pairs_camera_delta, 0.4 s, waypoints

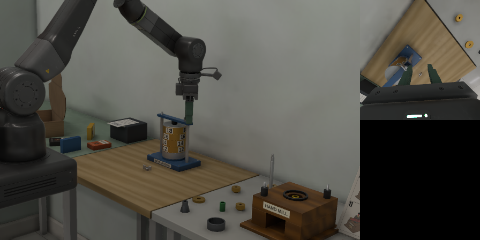R 29 -6 1903, -3 97 26, 4 26 -97, 40. Base. Camera 658, 3 -97 -25

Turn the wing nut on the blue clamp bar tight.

position x=-18 y=-5 z=+18 rotation rx=-0.1 ry=+3.9 rz=+1.0 | base forward=+0 left=+0 turn_left=+0.0
